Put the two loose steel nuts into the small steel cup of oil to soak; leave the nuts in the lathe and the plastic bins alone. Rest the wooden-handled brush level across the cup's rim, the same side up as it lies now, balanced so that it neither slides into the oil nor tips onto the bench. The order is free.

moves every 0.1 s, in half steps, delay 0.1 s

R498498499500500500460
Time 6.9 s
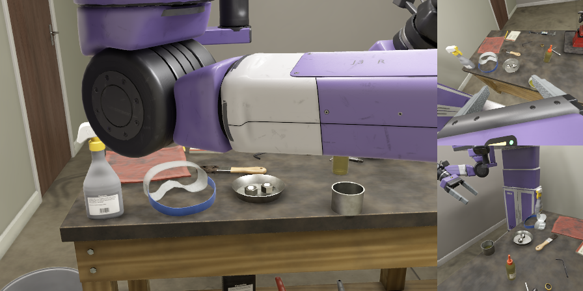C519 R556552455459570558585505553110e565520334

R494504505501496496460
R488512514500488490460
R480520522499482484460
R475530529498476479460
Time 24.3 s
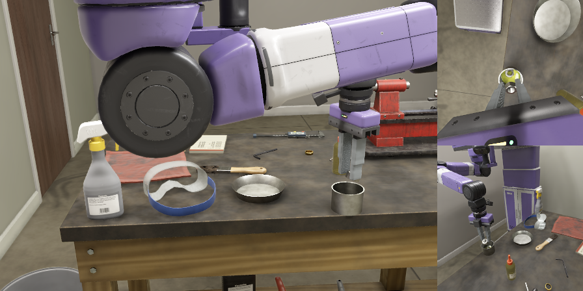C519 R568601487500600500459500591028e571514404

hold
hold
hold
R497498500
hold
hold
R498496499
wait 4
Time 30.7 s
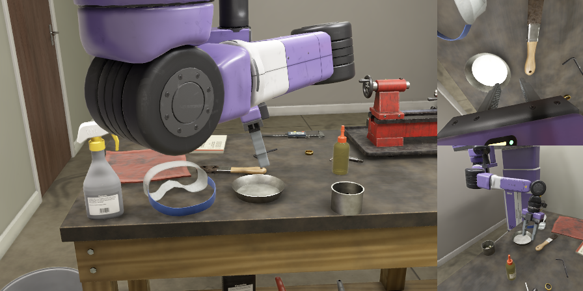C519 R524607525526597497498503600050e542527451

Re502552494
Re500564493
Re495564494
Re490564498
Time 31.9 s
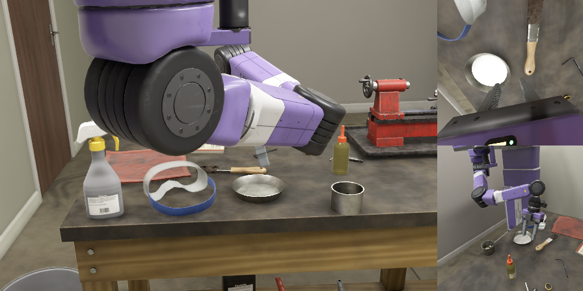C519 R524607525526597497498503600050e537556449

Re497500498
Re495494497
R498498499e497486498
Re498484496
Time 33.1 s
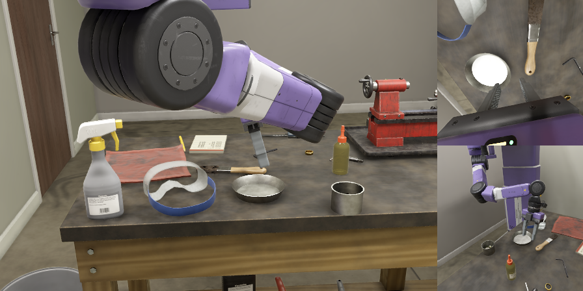C519 R524607525526596497498503600050e535550447

R481496513502504497500
R464498526502506494500
R451500539501510491500
R440500548501512491500
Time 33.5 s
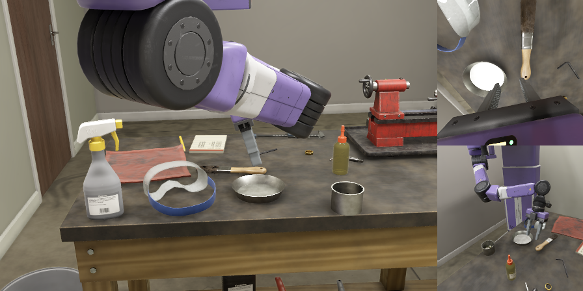C519 R517608531530595497504502600050e527548454

R436500550502514490500
R438498550502512490500
R446500543502510490500
R463498528503508492500
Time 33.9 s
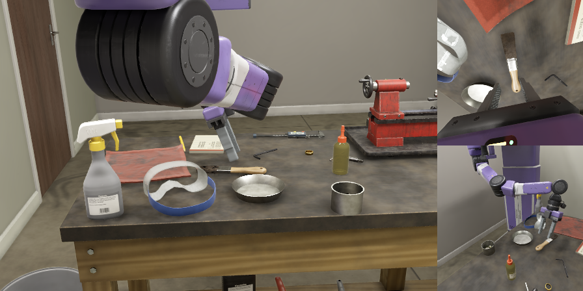C519 R504609542537593494513501599050e506543466

R480498515
R491496509
R493496503
hold
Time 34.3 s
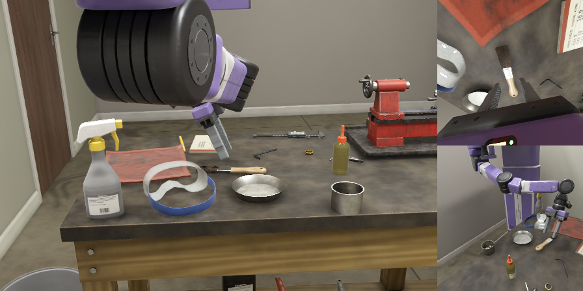C519 R501609545538592494515500599050e501541468

R498498499
hold
hold
hold
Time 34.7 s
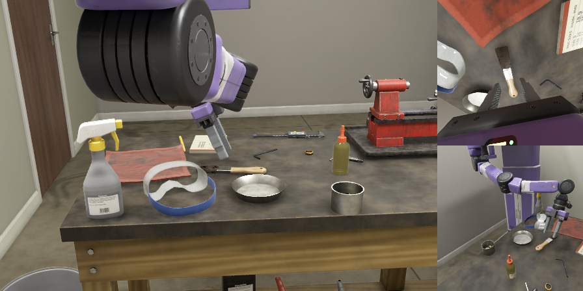C519 R500609545538592494515500599050e501541468

hold
R502496497
hold
R501496496500502500500
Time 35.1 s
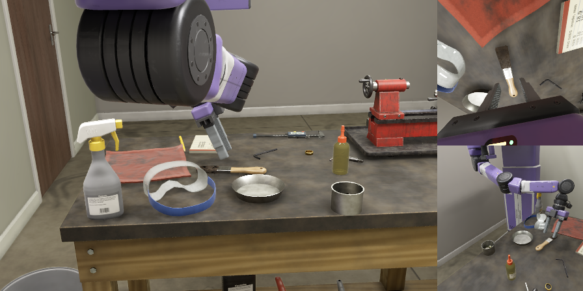C519 R501609545538592494515500599050e501541467

hold
hold
hold
R501510498
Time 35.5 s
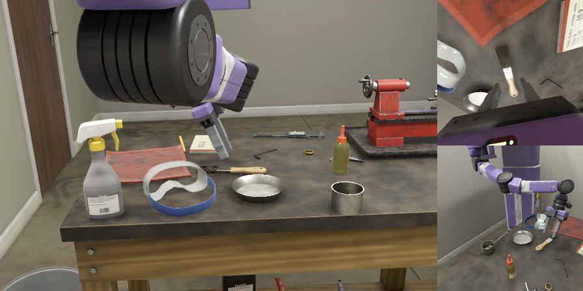C519 R501609545538592494516500599050e501541468

R501526498
R500534497501502498500
R500536497
R500532497
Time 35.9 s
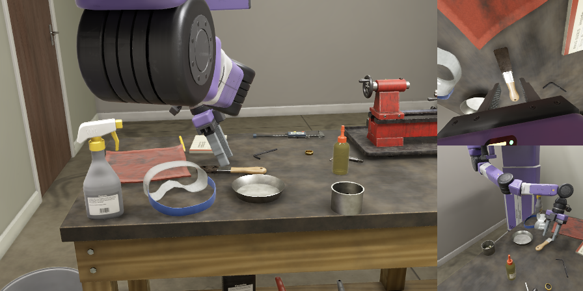C519 R501616545538592494517500599050e498544467

R498522499
R498510499
R498504499
hold
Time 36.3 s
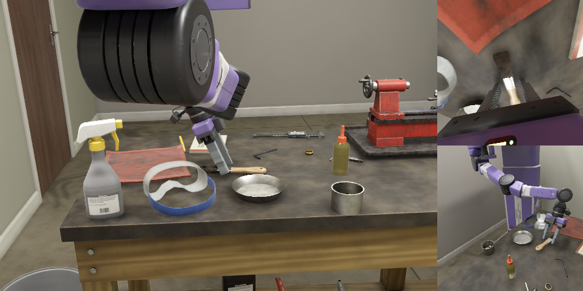C519 R501620545538592494517500599050e497545467

hold
R500496497500500500468
hold
hold
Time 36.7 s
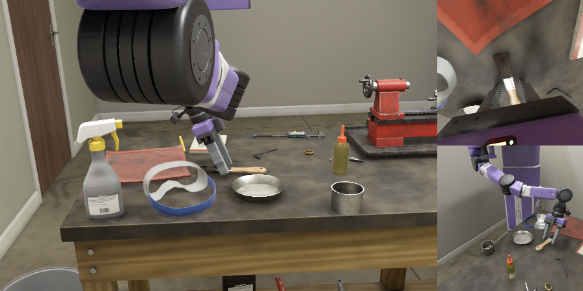C519 R501620545538592494517500599041e497545467

hold
hold
hold
hold
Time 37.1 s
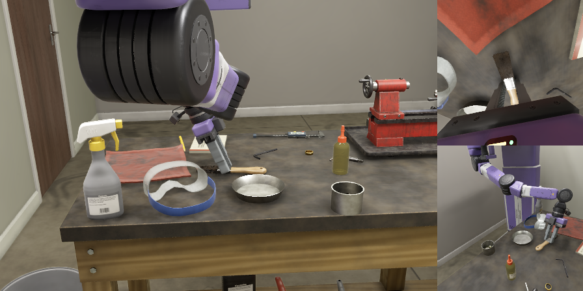C519 R501620545538592494517500599027e497545467

hold
R502484497500498500500e514490500
R505466493500496500500
R511440488500492500500
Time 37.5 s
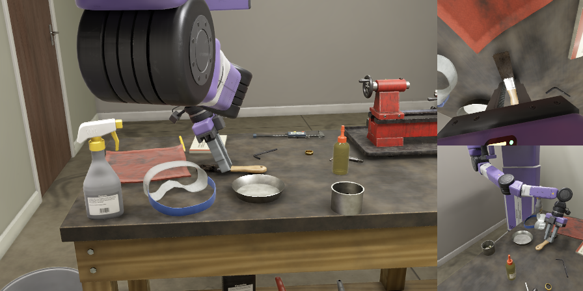C519 R501617544539592495515499599027e500544467

R518422481499490502500
R533426467499490502500
R543442457500488500500
R540464460498480499500
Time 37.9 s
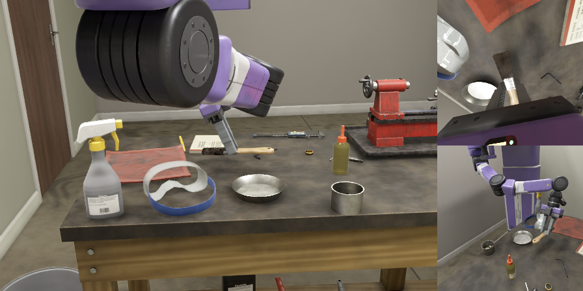C519 R508602538538592499506499600027e517544461

R534484465498474499500
R535494464500474500500e566504461
R543496457500474500500e579488453
R556496444499472502500e593476441
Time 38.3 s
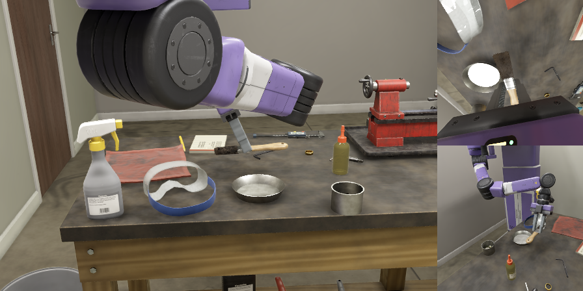C519 R517600530539592507486499599027e533544452

R567498432497470500500e597480424
R572498428497468500500e591492412
R572500428499468502500e582500404
R572498428500468500500e574500398
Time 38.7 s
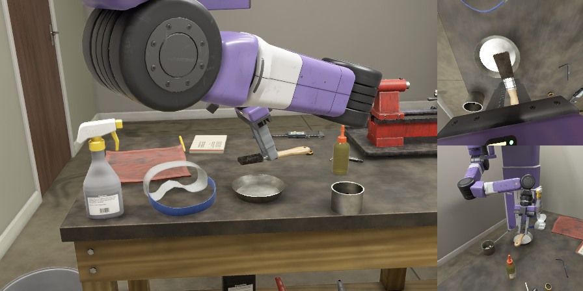C519 R532601515535592515462499592027e554542433

R571496427500468500500e566494395
R571498427498468499500
R571498427498468499500
R567498432500470500500
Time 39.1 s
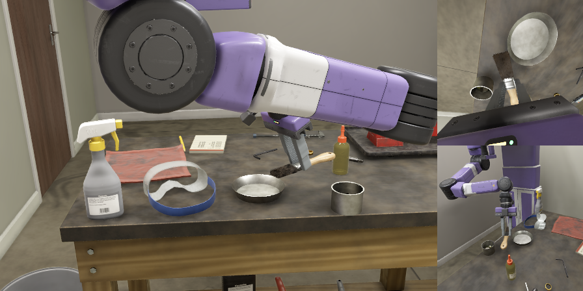C519 R548601499531592524440500580027e567541408

R561498438500474500500e525504398
R542498454500482500500e514506424
R523498474500490500500
R511496488498494499500
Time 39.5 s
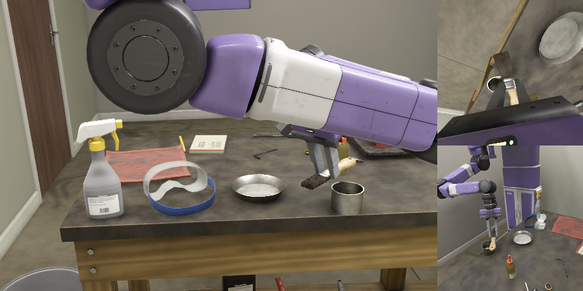C519 R558601489527592528428500570027e571542391

R506496495
hold
hold
R498496499
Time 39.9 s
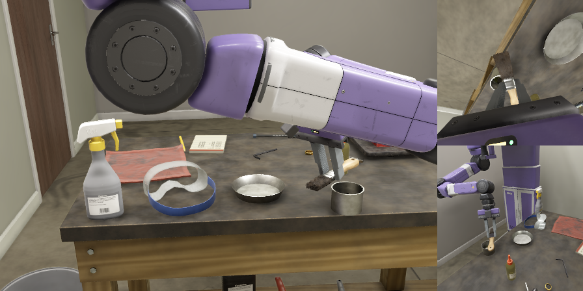C519 R559601488527592528428500569027e571541390

hold
hold
hold
hold
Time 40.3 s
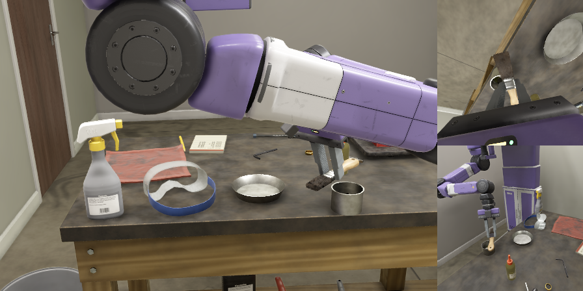C519 R559601488527592528428500569027e571541390

R497498500
hold
hold
hold
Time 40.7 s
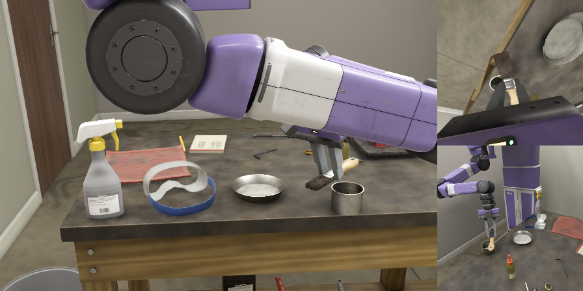C519 R559601489527592528428500569027e571541390

R506500492
R513504485
R518508478
R520512478
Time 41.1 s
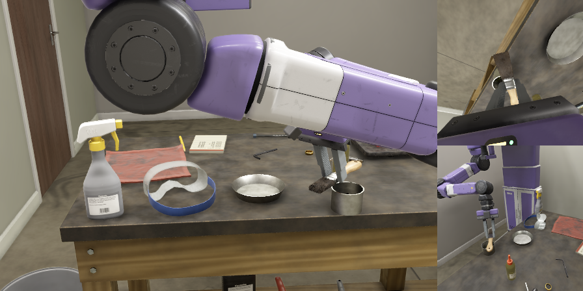C519 R561603486527592528428500569027e571542386

R516514484
R509512491
R501510496
R500508497
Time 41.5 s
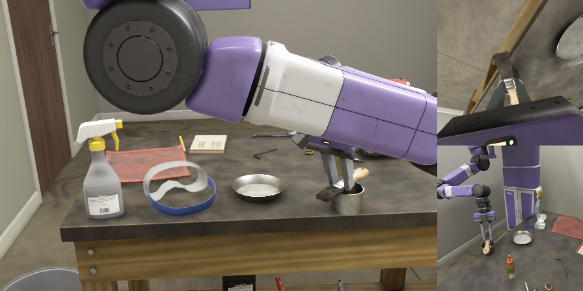C519 R564606484527592528428500569027e571544383

R500506497
R500502497500500500518
hold
hold
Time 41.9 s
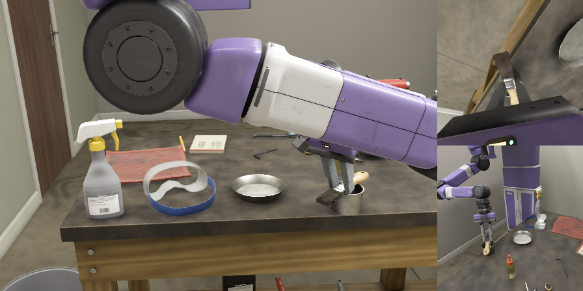C519 R564607484527592528428500569044e570545383

hold
hold
hold
R497486498
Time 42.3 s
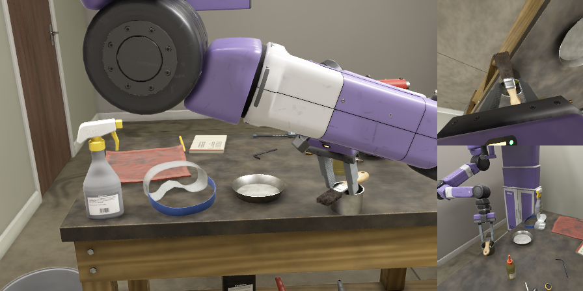C519 R564607484527592528428500569045e570545383

R495470497
R495454494e510472497
R495440494e511464498
R496428495e512460501
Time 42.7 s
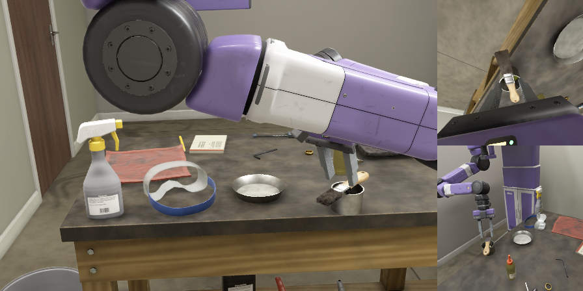C519 R563598483527592528428500569045e572539383

R498426499e511460505
R498440499e507468507
R497460500e505478503
R498480499
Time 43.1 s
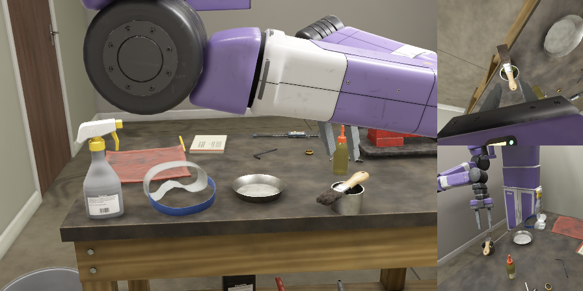C519 R563586482527592528428500569045e574532384

hold
hold
hold
hold
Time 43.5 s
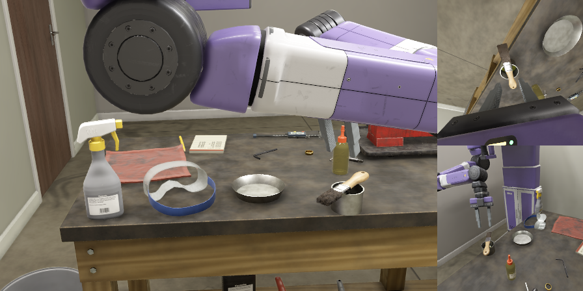C519 R563585482527592528428500569045e574532384

hold
hold
hold
hold
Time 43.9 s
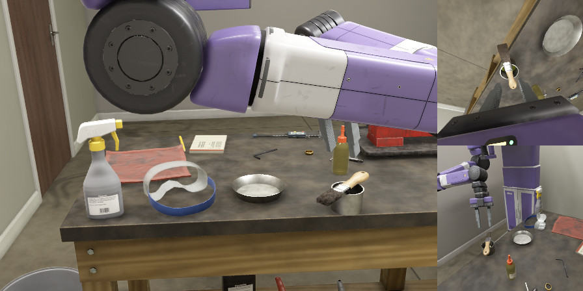C519 R563585482527592528428500569045e574532384

hold
hold
hold
hold
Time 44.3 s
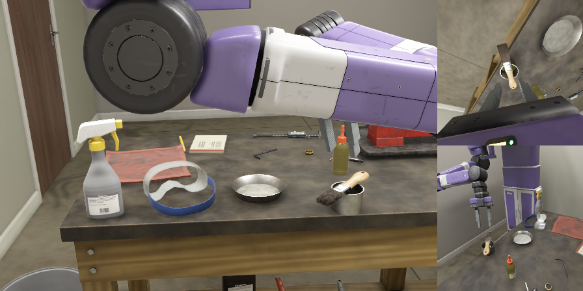C519 R563585482527592528428500569045e574532384

hold
hold
hold
hold
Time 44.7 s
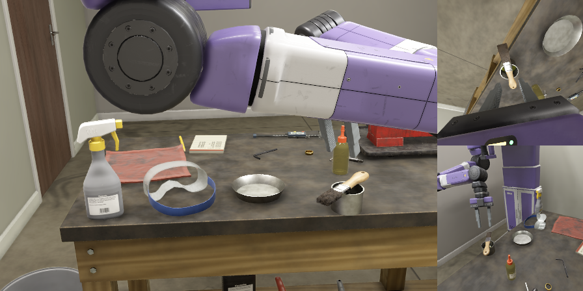C519 R563585482527592528428500569045e574532384

done
